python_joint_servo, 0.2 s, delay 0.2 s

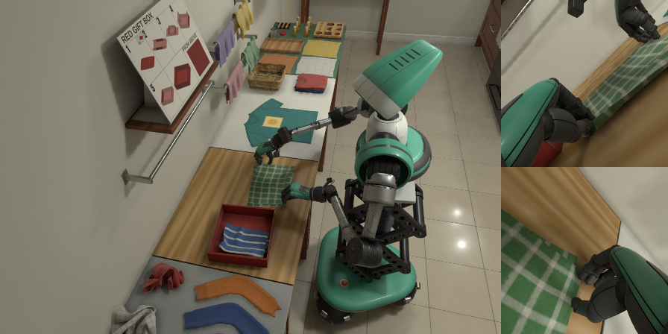R joints 44 28 -51 98 14 -80 47, 553 -117 16, -1 -12 -99, 100 -1 0, 28, tips 15 25 124, 21 68 125, 4 68 126, -12 69 122, -28 71 109. L joints 10 52 -60 132 -45 -62 78, 400 110 28, 58 1 -81, -80 18 -57, 0, tips 14 -43 124, 22 -50 125, 3 -51 126, -13 -47 122, -28 -49 110. Torso joints 257. Base. Camera 195 1247 1303, 22 -70 -68, -97 -25 -6
right.servo_j([0.763, 0.494, -0.894, 1.703, 0.249, -1.403, 0.821])
right.gripper.move(0.028)
right.move_thumb(0.015, 0.025, 0.124)
right.move_index(0.021, 0.068, 0.125)
right.move_middle(0.004, 0.068, 0.126)
right.move_ring(-0.012, 0.069, 0.122)
right.move_little(-0.028, 0.071, 0.109)
left.servo_j([0.173, 0.911, -1.042, 2.308, -0.788, -1.082, 1.367])
left.gripper.move(0.000)
left.move_thumb(0.014, -0.043, 0.124)
left.move_index(0.022, -0.050, 0.125)
left.move_middle(0.003, -0.051, 0.126)
left.move_ring(-0.013, -0.047, 0.122)
left.move_little(-0.028, -0.049, 0.110)
torso.move(0.257)
base.move(0.000, 0.000, 0.000)

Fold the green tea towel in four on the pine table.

right.servo_j([0.769, 0.488, -0.892, 1.685, 0.263, -1.390, 0.804])
right.move_thumb(0.015, 0.024, 0.125)
right.move_index(0.021, 0.068, 0.126)
right.move_middle(0.004, 0.069, 0.125)
left.servo_j([0.173, 0.911, -1.041, 2.307, -0.788, -1.081, 1.368])
left.move_thumb(0.022, -0.084, 0.097)
left.move_index(0.018, -0.025, 0.112)
left.move_middle(0.005, -0.037, 0.118)
